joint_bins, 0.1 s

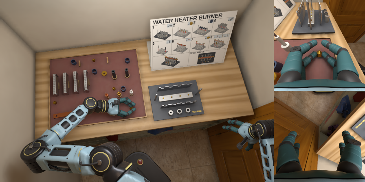R joints 78 18 -73 72 -106 99 141, 547 -77 135, 0 0 -100, 0 100 0, 112, tips 19 -66 131, 19 66 131, -19 66 131, -19 -66 131. L joints 107 142 -140 118 135 -44 -11, 293 366 40, 69 -57 -44, -63 -77 1, 9, tips 19 12 131, 19 -13 131, -19 -14 132, -19 14 132. Torso joints 716. Base. Camera 150 175 1077, 21 22 -95, 73 -68 0

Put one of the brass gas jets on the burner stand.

128 128 128 128 128 128 128 255 128 128 128 128 128 128 128 128 128 128 128 128 127 127 127 128 130 129 126 21 128 128 128 128 128 128 128 128 128 128 128 128 128 128 128 128
